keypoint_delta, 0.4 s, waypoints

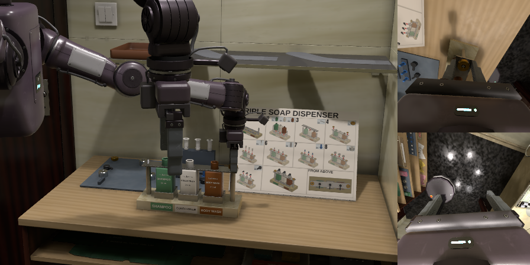R -43 275 833, 0 100 0, 15 0 -99, 110. L 109 570 1620, -1 100 -1, -1 -1 -100, 37. Base. Camera 721, 0 28 96, 100 -1 0

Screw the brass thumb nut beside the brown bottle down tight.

R500500500500501499500500499 L501500500500500519500500483 B500500500
